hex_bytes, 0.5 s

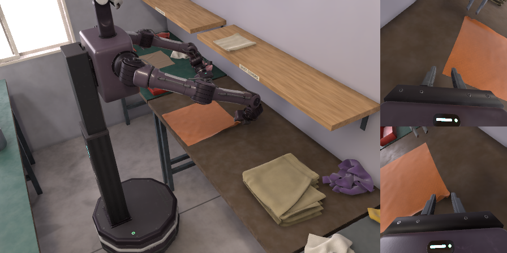R 189 1131 1569, -25 71 66, 97 19 16, 38. L 50 1132 1882, 39 71 -59, -70 -19 -69, 38. Base. Camera 1176, -4 59 80, 100 7 0

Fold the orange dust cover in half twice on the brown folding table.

84880A8007FE87A439A74849864813801886BCAA82800800800
